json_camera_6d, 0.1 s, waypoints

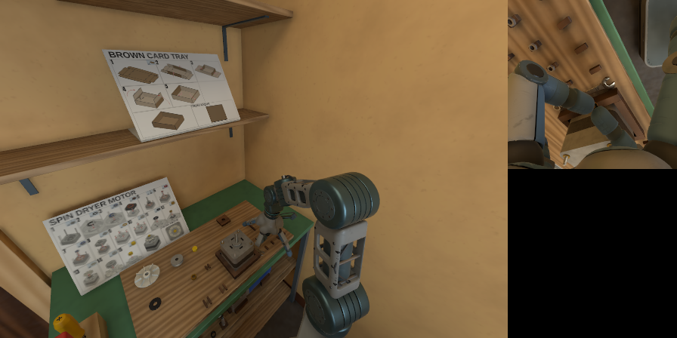R 50 300 772, -11 82 57, -57 42 -71, 3, tips 0 -10 128, 113 0 147, 0 11 128, -113 0 148. Base. Camera 731, 0 -87 -50
{"arm": {"position": [0.050, 0.300, 0.772], "rotation": [0.817, 0.398, -0.418, -0.567, 0.417, -0.711], "gripper": 0.003, "thumb": [0.000, -0.010, 0.128], "index": [0.113, 0.000, 0.147], "middle": [0.000, 0.011, 0.128], "ring": [-0.113, 0.000, 0.148]}, "base": [0.000, 0.000, 0.000]}

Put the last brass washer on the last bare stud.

{"arm": {"position": [0.040, 0.282, 0.753], "rotation": [0.810, 0.418, -0.412, -0.573, 0.414, -0.707], "gripper": 0.000, "thumb": [0.000, -0.009, 0.126], "index": [0.110, 0.000, 0.149], "middle": [0.000, 0.009, 0.125], "ring": [-0.112, 0.000, 0.148]}, "base": [0.001, 0.000, 0.000]}
